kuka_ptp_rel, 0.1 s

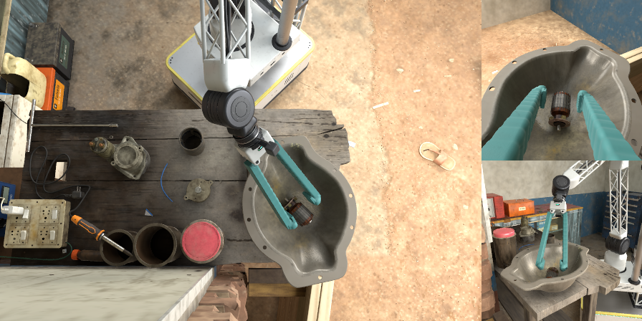R joints -47 8 111 52 37 101, 485 734 88, 0 69 -72, 100 -1 0, 72. Torso joints 161. Camera 664 670 1152, -14 -15 -98, -71 71 0

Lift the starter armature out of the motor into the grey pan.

PTP_REL {A1 -0.47, A2 -0.17, A3 -3.10, A4 -6.20, A5 3.56, A6 6.36}
